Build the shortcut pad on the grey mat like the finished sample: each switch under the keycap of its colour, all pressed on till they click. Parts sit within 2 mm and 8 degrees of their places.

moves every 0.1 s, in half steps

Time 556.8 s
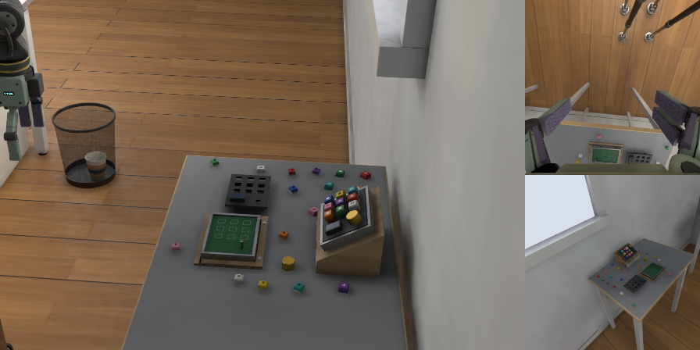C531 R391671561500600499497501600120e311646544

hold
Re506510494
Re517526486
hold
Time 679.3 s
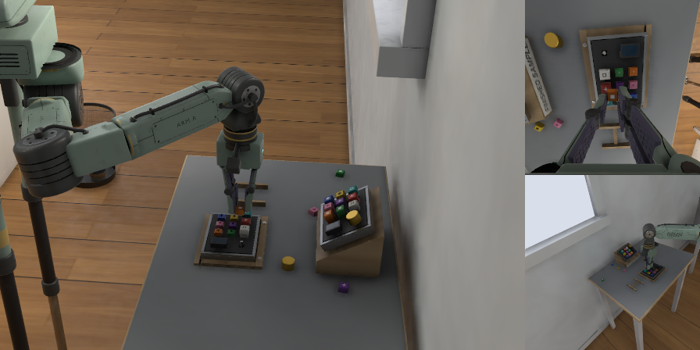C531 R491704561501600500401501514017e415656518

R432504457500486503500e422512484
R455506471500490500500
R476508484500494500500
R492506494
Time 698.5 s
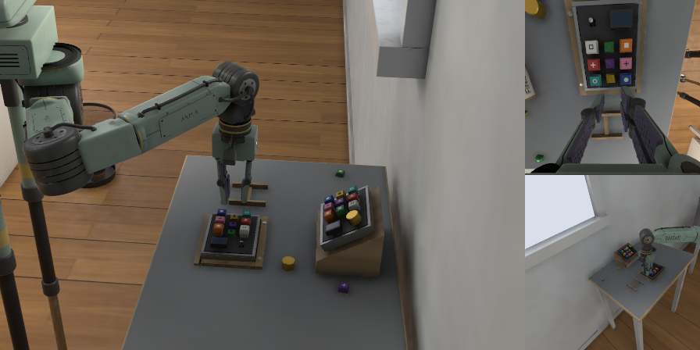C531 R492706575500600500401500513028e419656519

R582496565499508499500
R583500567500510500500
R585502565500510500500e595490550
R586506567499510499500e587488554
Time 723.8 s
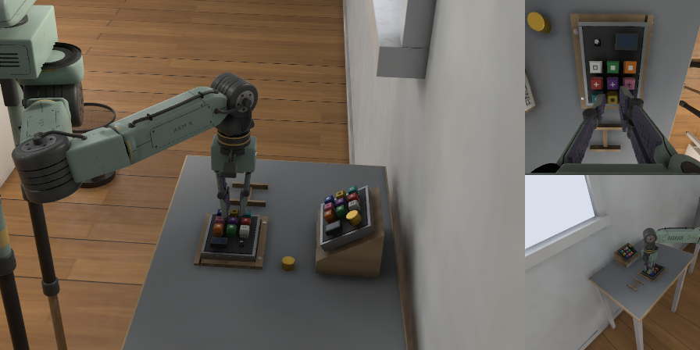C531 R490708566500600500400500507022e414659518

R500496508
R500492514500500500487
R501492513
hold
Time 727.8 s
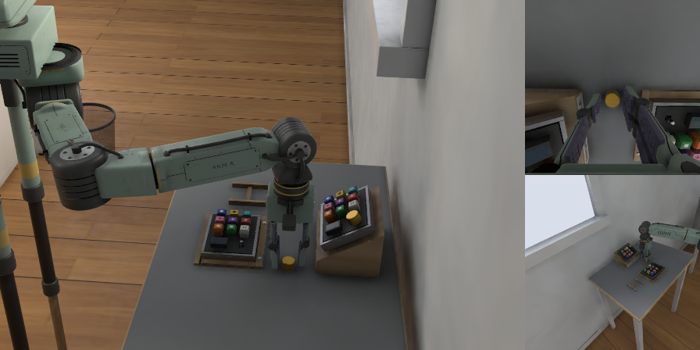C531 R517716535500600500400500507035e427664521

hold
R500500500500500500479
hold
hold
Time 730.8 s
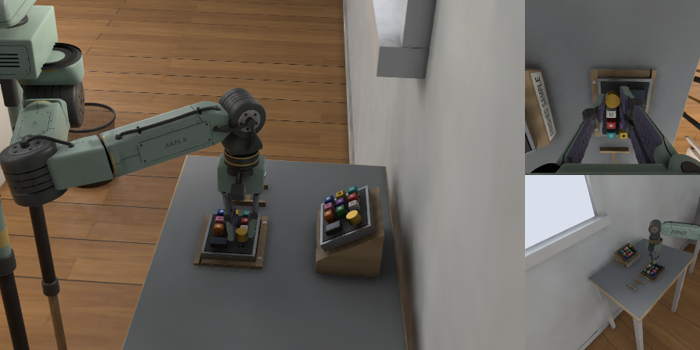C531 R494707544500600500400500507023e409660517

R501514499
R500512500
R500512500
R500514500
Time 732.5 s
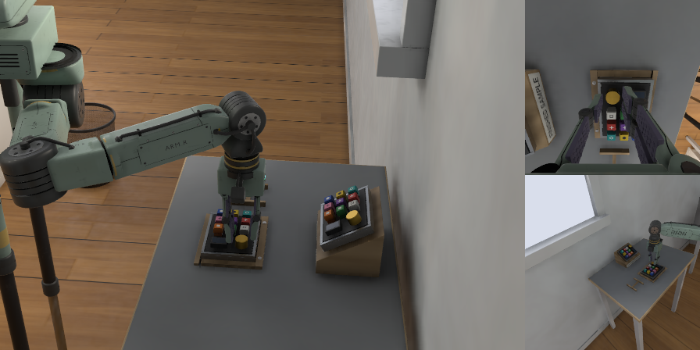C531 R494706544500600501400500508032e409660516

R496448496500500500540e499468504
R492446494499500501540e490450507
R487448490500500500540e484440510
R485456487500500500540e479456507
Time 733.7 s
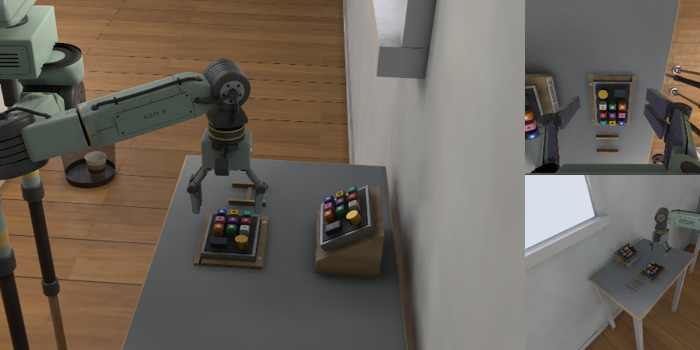C531 R488690539500600500400500508100e402648518

R500500500
hold
hold
hold
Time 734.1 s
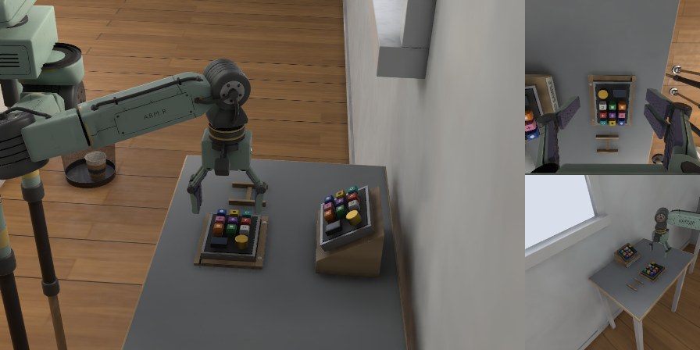C531 R488690539500600500400500508100e402648518

hold
hold
hold
hold
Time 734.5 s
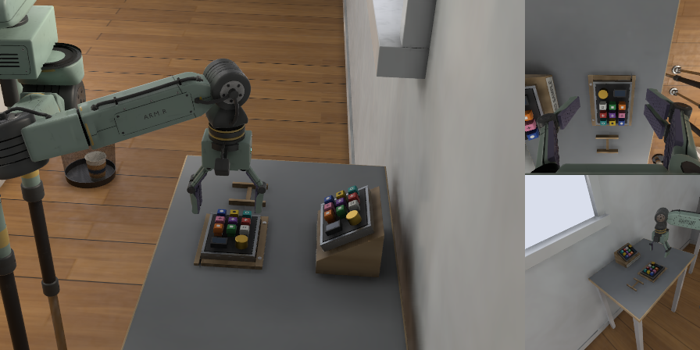C531 R488690539500600500400500508100e402648518

done
